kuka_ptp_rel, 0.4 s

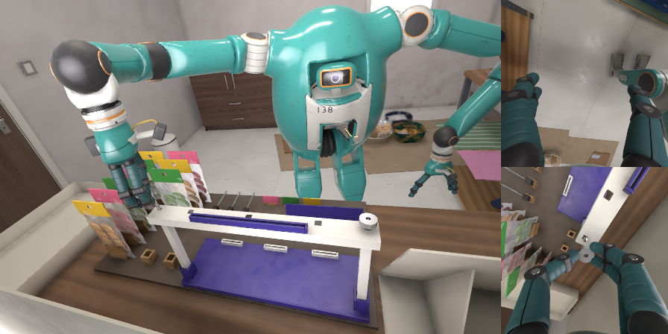R joints 89 78 -68 67 96 -97 -5, 527 -475 1039, 0 -1 -100, 97 25 -1, 15, tips 0 -16 145, 12 16 146, -12 16 146. L joints 26 75 -92 116 -161 42 -7, 117 364 589, 0 0 -100, -1 -100 0, 126, tips 0 75 145, 12 -74 147, -12 -74 147. Torso joints 474. Base. Camera 909 -218 1298, -85 -10 -52, -1 98 -18

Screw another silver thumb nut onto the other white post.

R: PTP_REL {A1 -0.41, A2 0.33, A3 0.29, A4 2.44, A5 0.22, A6 0.30, A7 2.05}
R: GRIP(0.4)
